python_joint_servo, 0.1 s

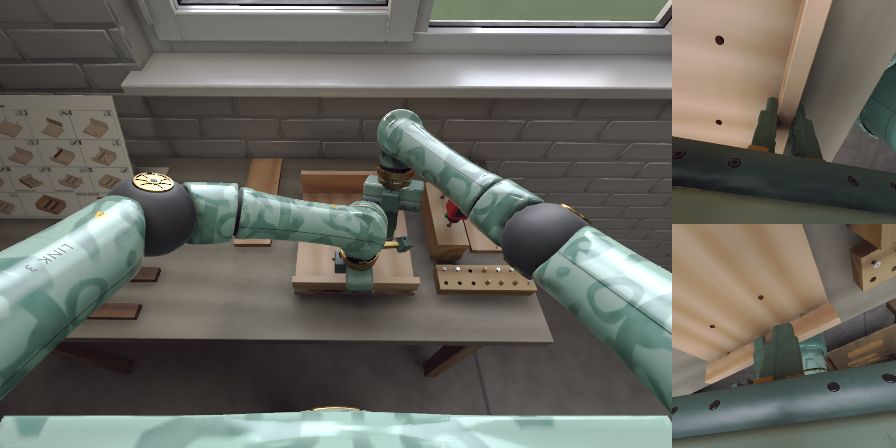R joints 59 6 -56 47 107 -132 -80, 477 -112 113, -41 0 -91, -27 -95 12, 0. L joints 70 -1 -109 72 93 -78 13, 394 -42 47, 0 0 -100, -100 1 0, 14. Torso joints 398. Base. Head 0 55. Camera 116 1 664, 57 0 -82, 0 -100 0
right.servo_j([1.028, 0.098, -0.976, 0.820, 1.869, -2.311, -1.404])
right.gripper.move(0.000)
left.servo_j([1.224, -0.016, -1.908, 1.253, 1.620, -1.359, 0.219])
left.gripper.move(0.014)
torso.move(0.398)
base.move(0.000, 0.000, 0.000)
head.move(0.000, 0.960)

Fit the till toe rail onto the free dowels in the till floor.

right.servo_j([1.030, 0.100, -0.976, 0.823, 1.873, -2.314, -1.400])
left.servo_j([1.220, -0.016, -1.911, 1.256, 1.613, -1.355, 0.222])
left.gripper.move(0.026)
head.move(-0.002, 0.960)
